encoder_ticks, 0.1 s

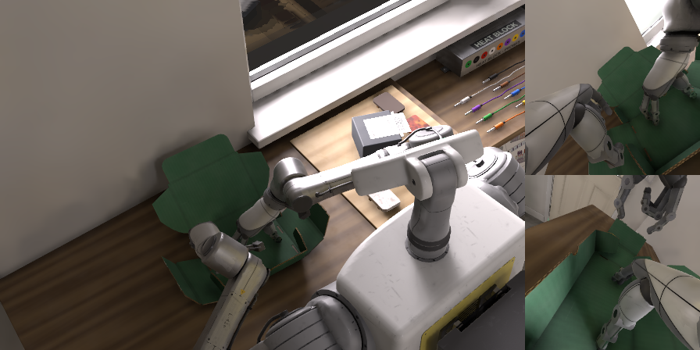R joints 44 33 -67 94 62 -44 -12, 583 -10 796, -1 5 -100, 28 96 4, 104, tips 9 -10 133, 26 112 135, 7 114 135, -11 44 71. L joints 23 35 -50 122 3 -77 53, 572 125 914, 18 0 -98, -96 22 -18, 39, tips 13 -13 129, 16 -88 130, 6 -47 81, -11 -43 71. Torso joints 798. Base. Camera -393 584 2383, 55 -36 -75, -62 -78 -8
2550,2422,1288,3121,2756,1546,1915,104,9,-10,133,26,112,135,7,114,135,-11,44,71,2315,2447,1480,3438,2078,1168,2653,39,13,-13,129,16,-88,130,6,-47,81,-11,-43,71,798,0,0,2048

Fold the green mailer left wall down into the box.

2548,2414,1282,3097,2771,1554,1896,92,12,8,138,26,113,135,5,104,137,-11,44,71,2351,2492,1483,3424,2182,1246,2574,26,15,-23,122,17,-79,123,6,-47,81,-11,-43,70,798,0,0,2048
